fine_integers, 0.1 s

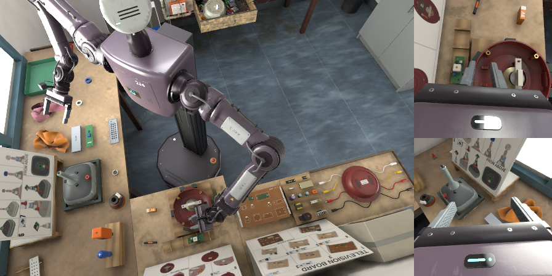R 347 -439 305, 82 7 -57, 9 -100 0, 110. L 417 366 96, 43 -45 -78, -72 -69 0, 30. Base. Camera 444 507 1255, -35 -24 -91, -51 86 -3
34744,-43873,30495,-27486,-1223,-14320,11000,41674,36557,9584,25261,-10767,8789,2966,0,0,0

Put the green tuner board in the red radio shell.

34708,-43913,30464,-27479,-1216,-14327,11000,45355,39502,9086,25398,-10844,8694,2966,-20,-8,1
